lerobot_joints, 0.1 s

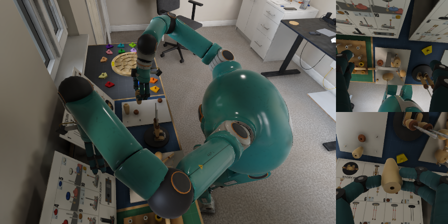R joints 137 50 -73 107 105 -87 -35, 453 14 242, 17 14 -97, -55 83 2, 24, tips 0 -23 129, 12 19 131, -12 18 130. L joints 144 87 -90 93 -66 105 -31, 500 322 289, 0 0 -100, 36 -93 0, 126, tips 0 75 145, 12 -74 147, -12 -74 147. Torso joints 354. Base. Camera 258 621 822, 7 -68 -73, -99 -14 4
{"right_j1.pos": 137.1, "right_j2.pos": 50.3, "right_j3.pos": -72.6, "right_j4.pos": 106.5, "right_j5.pos": 105.1, "right_j6.pos": -87.1, "right_j7.pos": -34.7, "right_grip.pos": 19, "right_thumb_x.pos": 0.0, "right_thumb_y.pos": -22.9, "right_thumb_z.pos": 129.3, "right_index_x.pos": 11.5, "right_index_y.pos": 18.6, "right_index_z.pos": 130.6, "right_middle_x.pos": -11.5, "right_middle_y.pos": 18.2, "right_middle_z.pos": 130.5, "left_j1.pos": 144.1, "left_j2.pos": 86.6, "left_j3.pos": -89.7, "left_j4.pos": 92.7, "left_j5.pos": -66.2, "left_j6.pos": 105.2, "left_j7.pos": -30.8, "left_grip.pos": 100, "left_thumb_x.pos": 0.0, "left_thumb_y.pos": 75.1, "left_thumb_z.pos": 145.4, "left_index_x.pos": 11.5, "left_index_y.pos": -74.0, "left_index_z.pos": 146.5, "left_middle_x.pos": -11.5, "left_middle_y.pos": -74.1, "left_middle_z.pos": 146.5, "t1.pos": 354.0, "forward.pos": 0.0, "left.pos": 0.0, "turn_left.pos": 0.0}

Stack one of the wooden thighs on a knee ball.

{"right_j1.pos": 139.0, "right_j2.pos": 49.7, "right_j3.pos": -67.6, "right_j4.pos": 105.8, "right_j5.pos": 111.5, "right_j6.pos": -90.0, "right_j7.pos": -47.0, "right_grip.pos": 8, "right_thumb_x.pos": 0.0, "right_thumb_y.pos": -19.1, "right_thumb_z.pos": 128.2, "right_index_x.pos": 11.5, "right_index_y.pos": 16.3, "right_index_z.pos": 129.7, "right_middle_x.pos": -11.5, "right_middle_y.pos": 15.6, "right_middle_z.pos": 129.1, "left_j1.pos": 144.1, "left_j2.pos": 86.6, "left_j3.pos": -89.7, "left_j4.pos": 92.7, "left_j5.pos": -66.2, "left_j6.pos": 105.2, "left_j7.pos": -30.8, "left_grip.pos": 100, "left_thumb_x.pos": 0.0, "left_thumb_y.pos": 75.1, "left_thumb_z.pos": 145.4, "left_index_x.pos": 11.5, "left_index_y.pos": -74.0, "left_index_z.pos": 146.5, "left_middle_x.pos": -11.5, "left_middle_y.pos": -74.1, "left_middle_z.pos": 146.5, "t1.pos": 353.9, "forward.pos": -0.3, "left.pos": 0.1, "turn_left.pos": 0.0}
